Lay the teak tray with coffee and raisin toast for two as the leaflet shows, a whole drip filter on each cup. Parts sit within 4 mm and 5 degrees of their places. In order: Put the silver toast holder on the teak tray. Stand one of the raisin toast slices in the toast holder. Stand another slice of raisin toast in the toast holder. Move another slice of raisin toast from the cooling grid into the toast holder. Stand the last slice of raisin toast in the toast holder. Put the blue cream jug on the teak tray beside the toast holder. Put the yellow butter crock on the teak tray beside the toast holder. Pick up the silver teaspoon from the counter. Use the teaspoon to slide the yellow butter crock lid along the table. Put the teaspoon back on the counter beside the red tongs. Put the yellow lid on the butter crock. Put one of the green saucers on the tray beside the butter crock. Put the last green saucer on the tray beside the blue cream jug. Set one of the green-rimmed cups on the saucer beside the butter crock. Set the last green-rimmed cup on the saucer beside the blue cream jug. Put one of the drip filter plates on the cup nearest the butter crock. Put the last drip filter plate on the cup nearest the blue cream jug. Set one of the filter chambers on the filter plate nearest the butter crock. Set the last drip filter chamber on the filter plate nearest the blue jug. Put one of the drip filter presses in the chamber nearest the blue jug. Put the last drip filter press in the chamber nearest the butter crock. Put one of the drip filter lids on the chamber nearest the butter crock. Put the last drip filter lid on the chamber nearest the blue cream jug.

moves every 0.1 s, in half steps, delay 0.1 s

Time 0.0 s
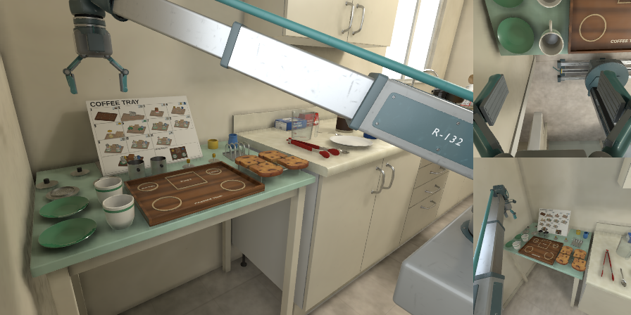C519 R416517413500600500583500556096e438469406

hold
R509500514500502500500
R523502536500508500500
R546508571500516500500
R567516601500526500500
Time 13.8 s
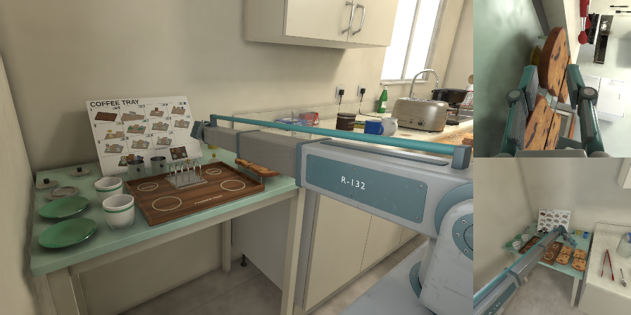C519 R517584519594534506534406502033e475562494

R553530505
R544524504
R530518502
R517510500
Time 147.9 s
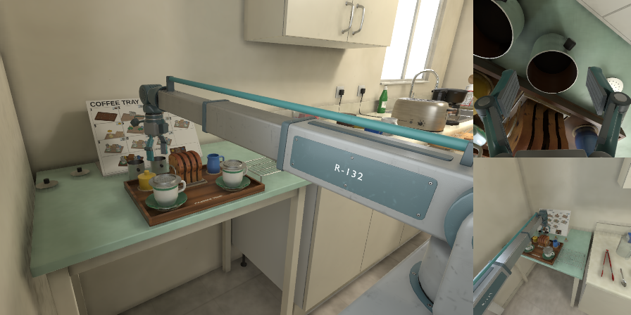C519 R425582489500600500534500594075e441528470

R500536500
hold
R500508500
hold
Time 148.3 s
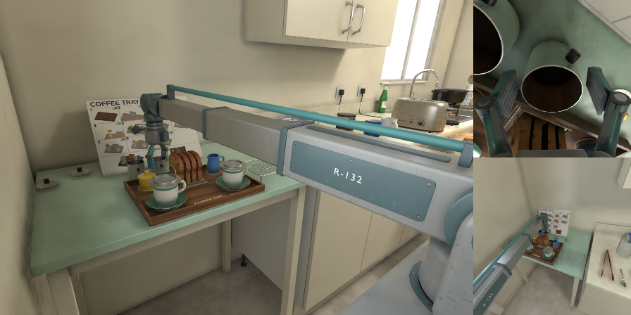C519 R425590489500600500534500594075e441534470

R500500500500502500472
R500500500
hold
hold
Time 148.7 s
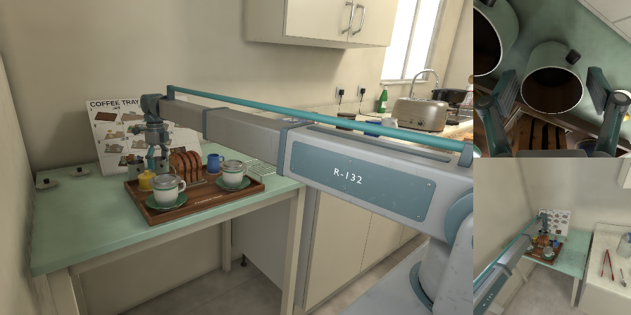C519 R425590489500600500535500594075e441534470

hold
hold
hold
hold
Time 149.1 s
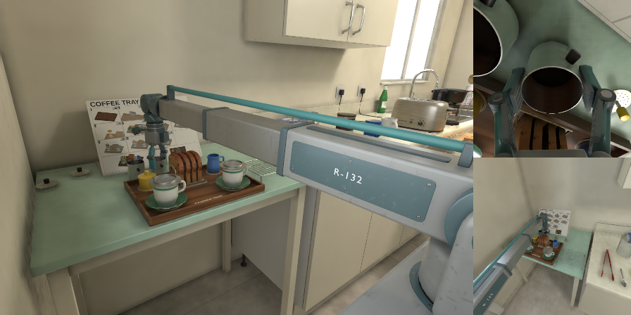C519 R425590489500600500535500594058e441534470

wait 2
R501482497500498500500
R501460496500494500500
R504428486500480500500
R509402476500464500500
R515384459500448500500
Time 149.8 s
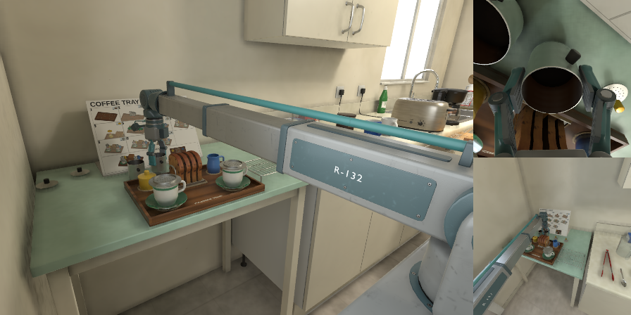C519 R425585488500600500531500595057e441529469

R521380444500436500500
R527392425500428500500
R532412410500424500500
R538438398500422500500
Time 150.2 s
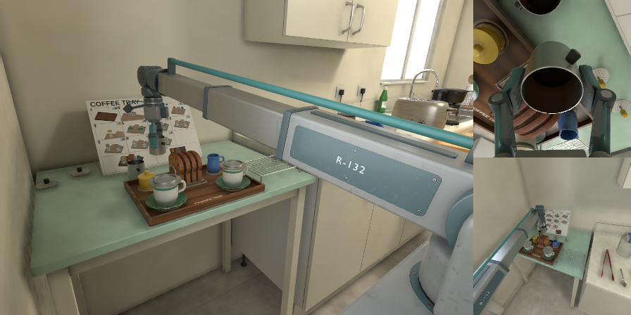C519 R428565479500600500496500600057e445512461

R540460391500420500500
R543480386500420500500
R543494381500420500500
R544506377499420498500
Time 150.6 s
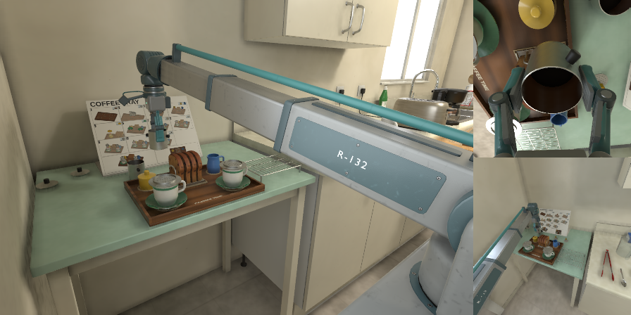C519 R435556461500600501450499587057e452504443

R546518372499422498500
R545526374497428499500
R543530379498438501500
R536524403498454501500
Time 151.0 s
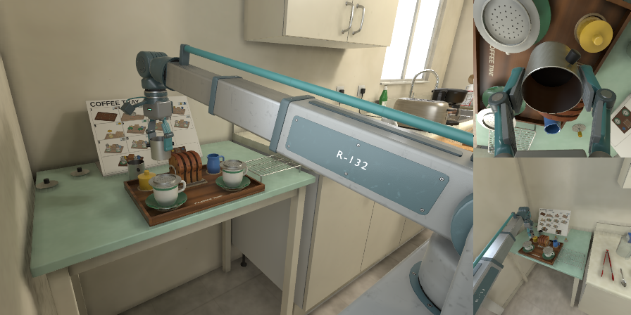C519 R442558439500600501416500555057e460507422

R526518429500470500500
R514510461
hold
hold
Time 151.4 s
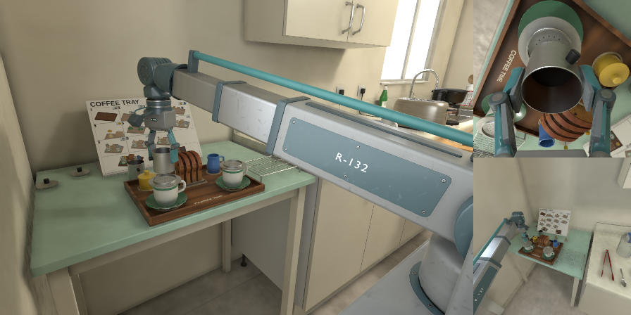C519 R447562425500600500406500535057e466510409

hold
R500516500
R500532500
R500538500
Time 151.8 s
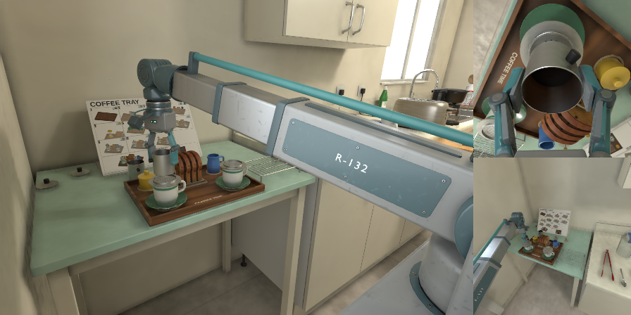C519 R448564424500600500406500535057e466511408

R500530500
R499518498
hold
R500502500
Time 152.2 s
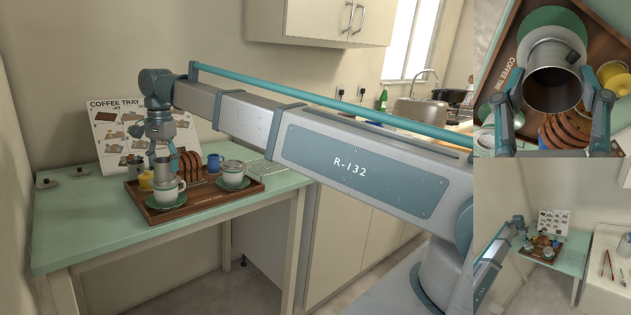C519 R447569424500600500406500535057e466516408

hold
hold
R500500500500500500514
hold
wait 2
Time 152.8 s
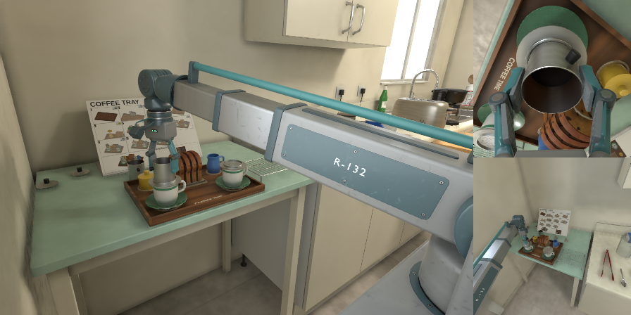C519 R447569424500600500406500535060e467516408

hold
hold
R500488500
R500464500
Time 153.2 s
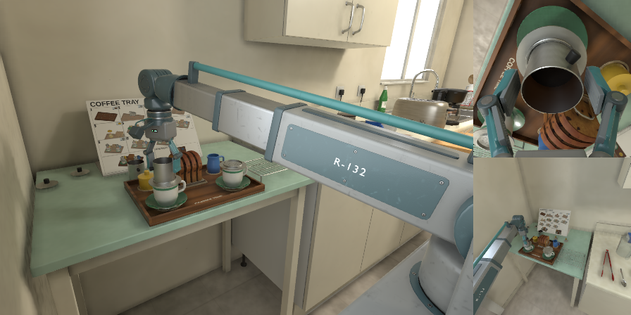C519 R447569424500600500406500535072e466516408

R499446503
R494444508
R479450531
R455456560
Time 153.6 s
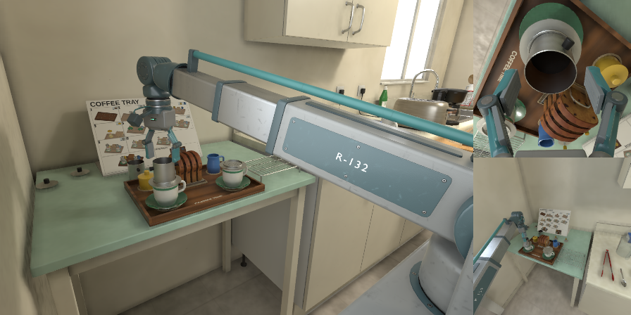C519 R447560425500600500406500535072e466510409

R431468592500494500500
R414488613500484500500
R408510623500470500500
R406530626500456500500
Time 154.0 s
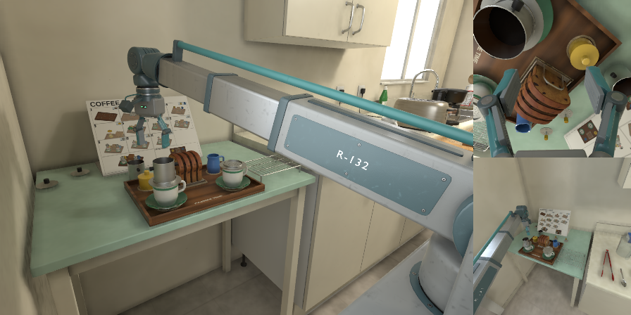C519 R435556440500600500404500529072e456504422

R406544626500446500504
R409554621500438500500
R413566615500438500500
R421578606500442500500
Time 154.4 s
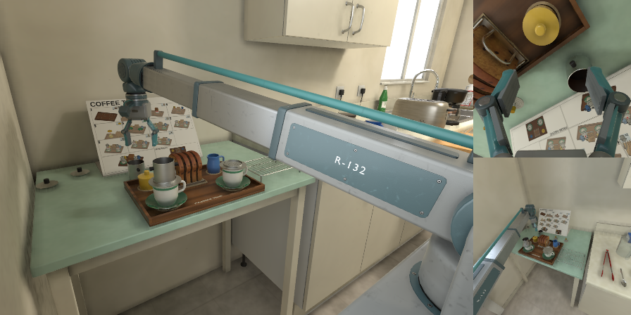C519 R419563462501600500400501497076e439509443

R434580589501454502500
R452570563501468502500
R471550538501480502500
hold
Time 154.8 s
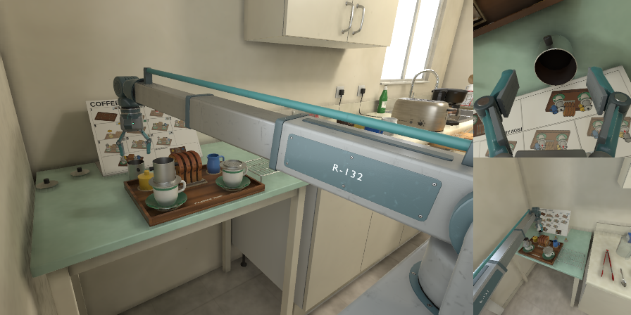C519 R408576477500600499404500471076e427521459

R496510506
hold
hold
R500518500
R500536500
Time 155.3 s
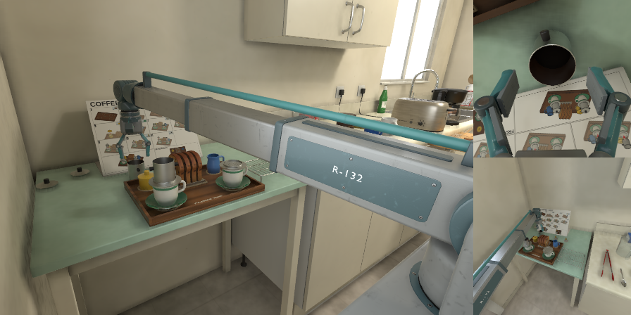C519 R407578478500600500405500468076e425524461

R500552500
R500554500
R500546500
R500534500
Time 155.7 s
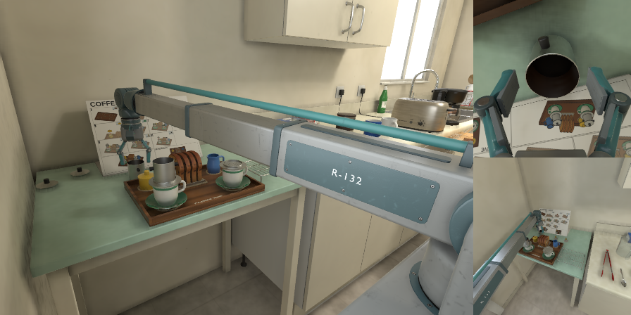C519 R407586478500600500405500468076e425530461

R500518500
hold
hold
R500502500502500499471
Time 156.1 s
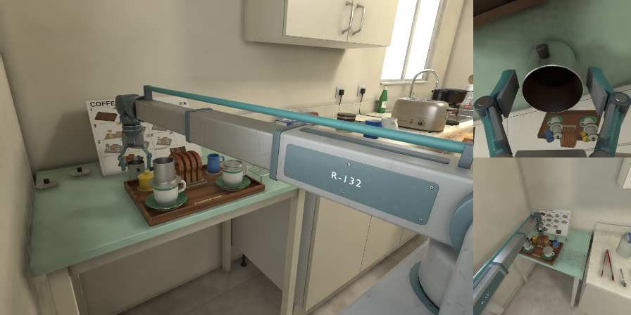C519 R407590478500600500405500468076e425534461

hold
hold
hold
hold
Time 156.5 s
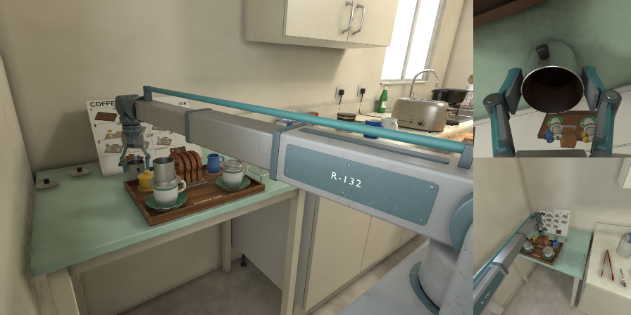C519 R407590478500600500405500468064e425534461

hold
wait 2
R502482499498502501500
R506460498498504501500
R518428496500514500500
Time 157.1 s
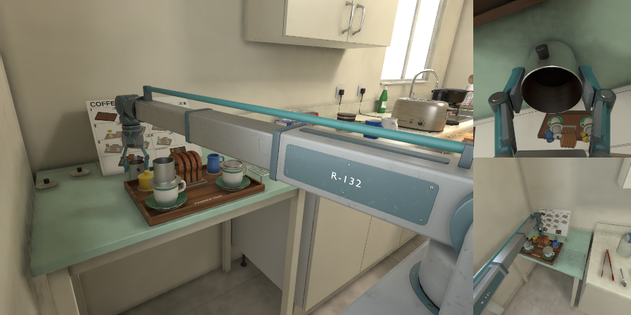C519 R407590478500600500405500469057e425534461

R531402491500526500500
R551386488500538500500
R571380484500548500500
R594390478500556500500
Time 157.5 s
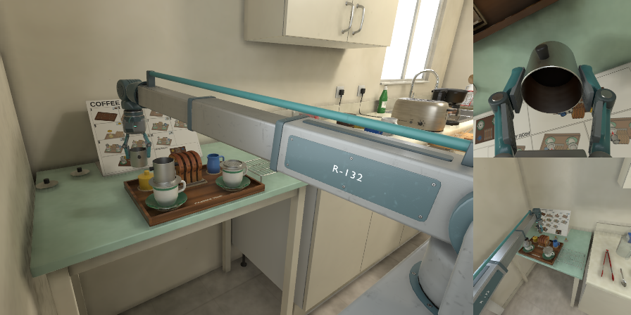C519 R411578477500600500402500478057e430521460

R612404474500564500500
R627426470500568500500
R637444469499572498500
R645464466499572498500
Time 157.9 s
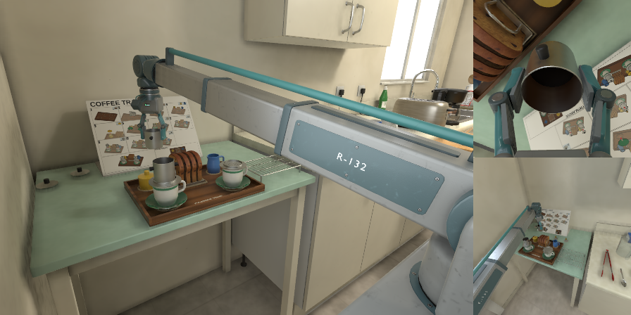C519 R430557473500600500402499518057e447505455

R647478466499574498500
R649494465500572500500
R649504465500572500500
R649514465500568500500
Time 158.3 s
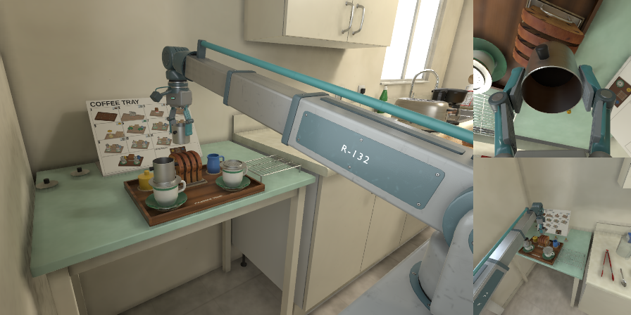C519 R452553467500600500416500554057e471502448

R647522466499562498500
R641532466499554498500
R631538469499546498500
R603536474500536500500
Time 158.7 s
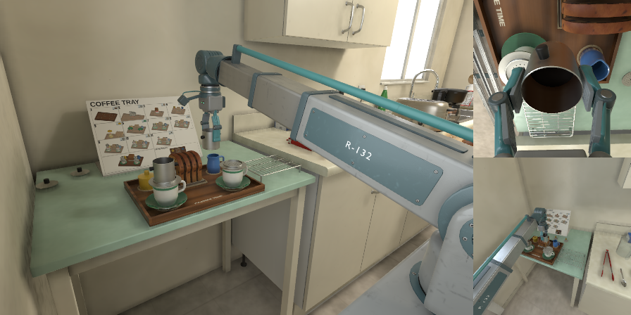C519 R481556461500600500447500585057e495505440

R574528482500524500500
R541516490
hold
hold
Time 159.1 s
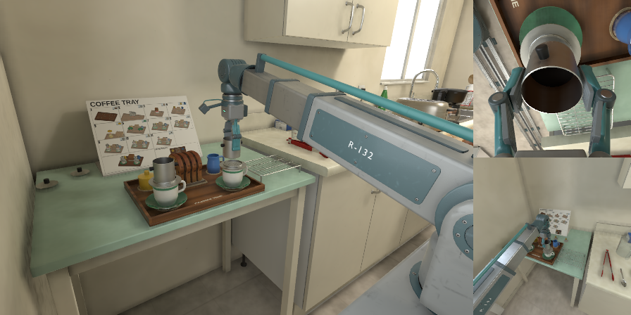C519 R496561457500600500462500593057e509510436

hold
R498518501499500498500
R500536500
R500542500
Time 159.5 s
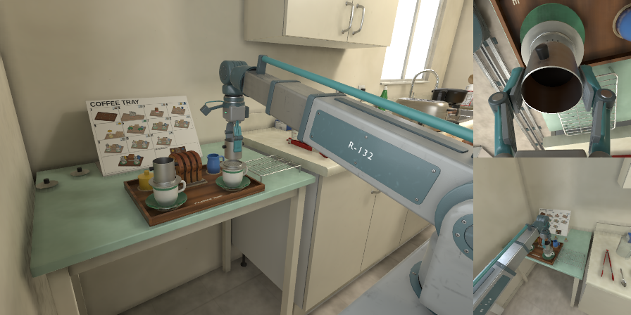C519 R497563457500600500463500593057e509511436

R500534500
R500518500
hold
R500502500
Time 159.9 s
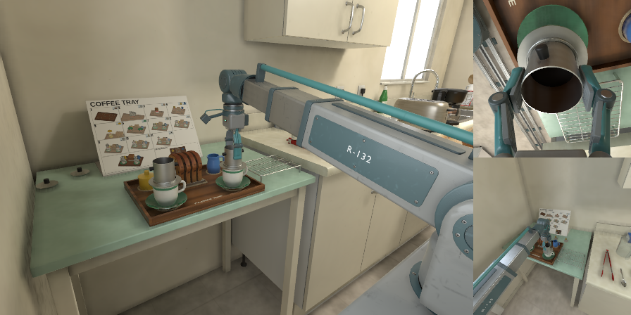C519 R497569457501600500463501593057e509516436

hold
hold
R500500500500500500515
hold
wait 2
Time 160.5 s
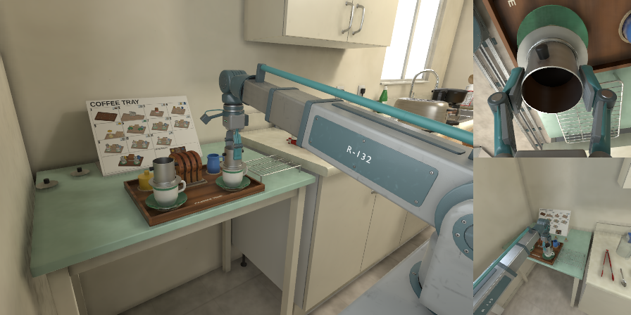C519 R497569457501600500463500593058e509516436

hold
hold
R500488500
R500468500
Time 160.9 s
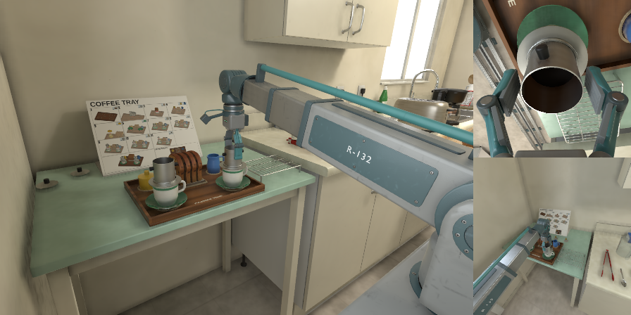C519 R497569457501600500463500593072e509516436

R499452503
R498448505
R493450524
R484454552
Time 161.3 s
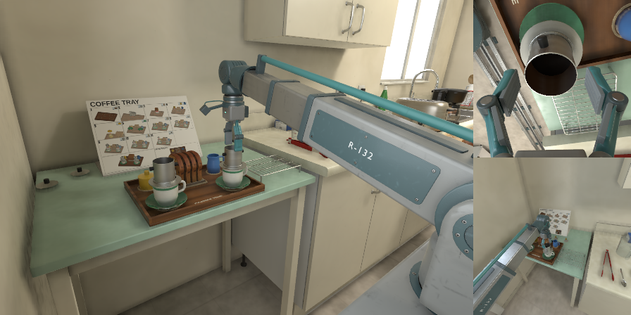C519 R496561457501600500463500593072e508511436

R473466586
R464482614
R459502631500502500500
R457516638
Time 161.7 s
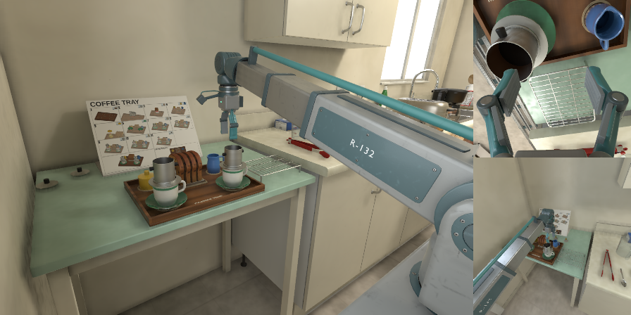C519 R492556470501600500463501593072e504505449

R457530638500504500500
R458540635
R460550633503504501460
R460558628503504501460
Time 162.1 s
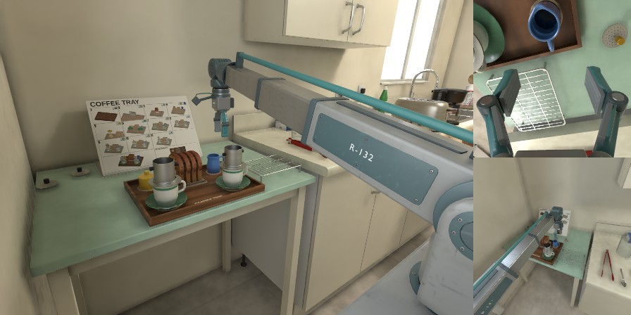C519 R484561497501600499464501593072e496508472

R462568621503504501460
R465576612
R472574590500502500462
R480562564
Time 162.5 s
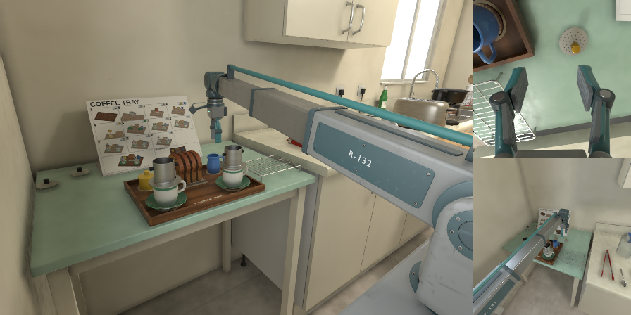C519 R479571515500600500466500594056e490517493

R488540538
R494522519
hold
hold
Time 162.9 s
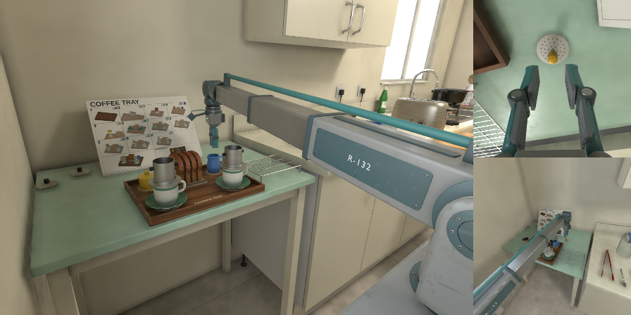C519 R476580524500600500467501594029e487525502

hold
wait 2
R499516498
R499534498
R499548498
